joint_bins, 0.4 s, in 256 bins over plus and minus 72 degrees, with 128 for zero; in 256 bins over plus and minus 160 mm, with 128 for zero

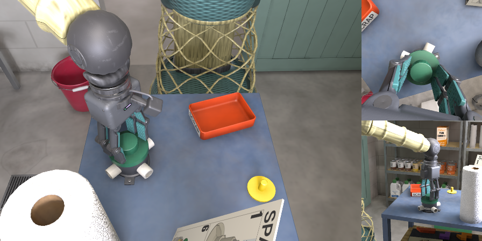R joints 122 44 49 105 108 68 -4, 739 -244 83, 0 0 -100, 80 -60 0, 57. Torso joints 415. Camera 1082 -141 555, -64 1 -77, 3 100 0

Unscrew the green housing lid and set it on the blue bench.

133 125 121 128 132 123 205 129 128
